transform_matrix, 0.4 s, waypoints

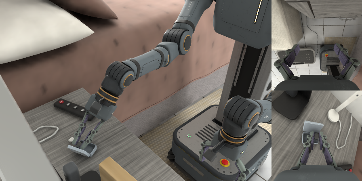R 782 -57 720, 68 2 -73, 43 -82 38, 14. L 508 249 652, 8 0 -100, 0 -100 0, 106. Camera 980 445 1301, -50 -62 -61, -77 63 -1
right matrix: 0.594 0.427 0.682 0.782 0.569 -0.822 0.019 -0.057 0.569 0.376 -0.731 0.720; gripper: 0.014
left matrix: 0.996 -0.001 0.085 0.508 -0.001 -1.000 -0.001 0.249 0.085 0.001 -0.996 0.652; gripper: 0.106

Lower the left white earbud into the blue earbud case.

right matrix: 0.595 0.427 0.681 0.782 0.569 -0.822 0.019 -0.057 0.568 0.376 -0.732 0.713; gripper: 0.029
left matrix: 0.996 -0.001 0.084 0.508 -0.001 -1.000 -0.001 0.249 0.084 0.001 -0.996 0.652
